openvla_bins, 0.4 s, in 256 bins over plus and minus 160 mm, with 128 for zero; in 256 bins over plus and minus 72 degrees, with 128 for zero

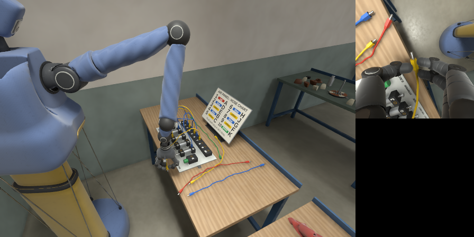R -67 316 1131, 2 83 56, -100 -3 8, 8, tips 0 -15 157, 15 13 160, -15 18 158. Base. Camera 1847, -2 -82 -57

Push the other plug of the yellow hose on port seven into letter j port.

125 150 142 129 144 138 0 128 128 128 128 128 128 128 128 128 128 128 128
